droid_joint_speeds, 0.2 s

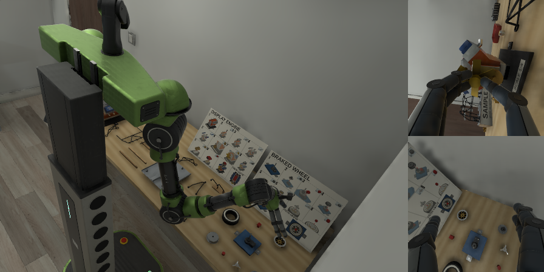R joints 57 5 128 37 -89 95, 401 -604 261, 30 -57 -77, -88 -47 0, 126, tips 0 -75 146, 12 74 147, -12 74 147. L joints 95 12 67 55 -89 -104, 271 656 89, 99 -4 9, 10 2 -100, 14, tips 0 16 145, 12 -15 147, -12 -16 147. Torso joints 657. Base. Camera -431 -773 1153, 64 49 -60, 69 -70 16

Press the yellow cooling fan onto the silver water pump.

[0.00, 0.00, 0.00, 0.00, 0.00, 0.00, 0.00, 0.000, 0.000, 0.000, 0.000, 0.000, 0.000, 0.000, 0.000, 0.000, -0.02, -0.02, 0.03, 0.00, 0.01, 0.02, 1.00, 0.000, 0.000, 0.000, 0.000, 0.000, 0.000, 0.000, 0.000, -0.005, 0.000, 0.000, 0.000, 0.00]
